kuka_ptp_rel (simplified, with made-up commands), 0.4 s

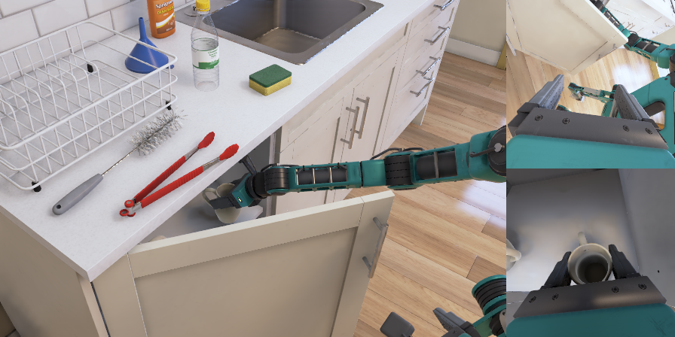R joints 18 43 -11 62 10 -38 -134, 543 -601 624, 61 -48 -63, -62 -79 0, 65. L joints 60 40 -35 119 -73 86 10, 358 57 974, -10 -75 -66, -87 -26 42, 94. Torso joints 62. Camera 615 339 1539, -12 -75 -65, -99 14 2

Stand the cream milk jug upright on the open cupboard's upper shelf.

R: PTP_REL {A1 8.72, A2 -3.01, A3 -3.27, A4 -15.09, A5 0.87, A6 7.31, A7 -4.05}
R: GRIP(47.9)
L: PTP_REL {A1 0.03, A2 -0.05, A3 -0.03, A4 -0.08, A5 -0.03, A6 0.01, A7 -0.02}
